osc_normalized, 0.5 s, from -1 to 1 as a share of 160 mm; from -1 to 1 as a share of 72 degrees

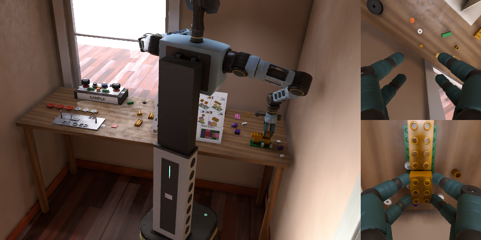R 315 -375 890, 2 0 -100, 95 31 2, 24, tips 18 -20 130, 19 20 131, -19 20 131, -19 -20 131. L 449 199 1124, 0 0 -100, -79 61 0, 47, tips 19 31 131, 19 -32 131, -19 -31 131, -19 31 131. Base. Camera -1383 -671 1904, 77 39 -50, 48 -88 5

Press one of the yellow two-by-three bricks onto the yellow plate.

[0.002, 0.005, -0.048, 0.000, 0.000, 0.000, 0.83, 0.000, 0.000, 0.000, 0.000, 0.000, 0.000, 0.000, 0.000, 0.000, 0.000, 0.000, 0.000, 0.000, 0.000, 0.000, 0.000, 0.000, 0.000, 0.15, 0.000, 0.000, 0.000, 0.000, 0.000, 0.000, 0.000, 0.000, 0.000, 0.000, 0.000, 0.000, 0.000, 0.000, 0.000]
